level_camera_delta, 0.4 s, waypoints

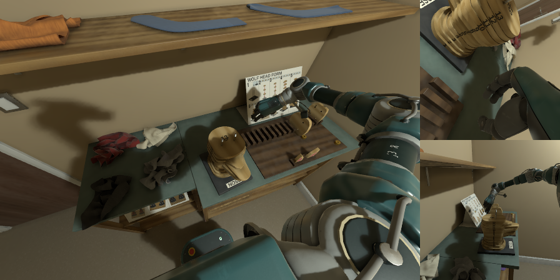R 256 523 531, -13 92 37, -94 1 -35, 28, tips 15 25 124, 24 68 125, 6 68 125, -10 40 66, -21 39 59. Base. Head -20 53. Camera 719, 0 80 59, 100 0 0

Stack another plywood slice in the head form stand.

R499523500500500502501t500501500i500499500m500499500r500500500l500500499 B500500500 E500500
